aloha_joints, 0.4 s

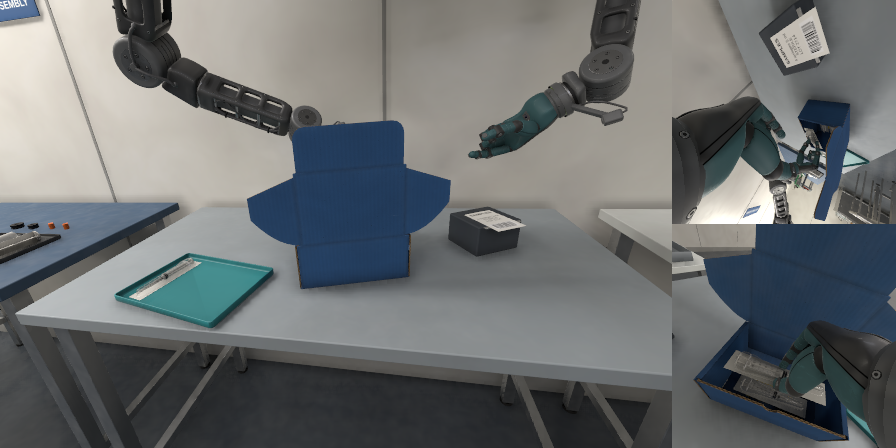R joints -37 23 -66 100 109 55 -66, 24 18 126, 2 31 -95, 99 -14 -2, 8, tips 15 30 125, 16 61 126, 6 44 66, -10 41 59. L joints 19 86 -85 110 129 -56 100, 122 279 261, -2 -99 -17, 74 -13 66, 29, tips 15 -16 124, 15 -77 125, 6 -43 74, -10 -40 66. Torso joints 653. Base. Camera 672 -141 366, -91 19 -37, 23 97 -6
[0.325, 1.509, -1.481, 1.928, 2.252, -0.976, 1.745, 0.30, 0.015, -0.016, 0.124, 0.015, -0.077, 0.125, 0.006, -0.043, 0.074, -0.010, -0.040, 0.066, -0.650, 0.406, -1.159, 1.745, 1.897, 0.959, -1.145, 0.08, 0.015, 0.030, 0.125, 0.016, 0.061, 0.126, 0.006, 0.044, 0.066, -0.010, 0.041, 0.059, 0.653, 0.000, 0.000, 0.000]

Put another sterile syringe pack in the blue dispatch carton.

[0.325, 1.508, -1.481, 1.927, 2.252, -0.976, 1.745, 0.30, 0.015, -0.016, 0.124, 0.015, -0.077, 0.125, 0.006, -0.043, 0.075, -0.010, -0.040, 0.065, -0.557, 0.334, -1.168, 1.498, 1.850, 0.894, -0.978, 0.00, 0.016, 0.037, 0.122, 0.016, 0.055, 0.124, 0.006, 0.044, 0.067, -0.010, 0.042, 0.059, 0.654, 0.000, 0.000, 0.000]
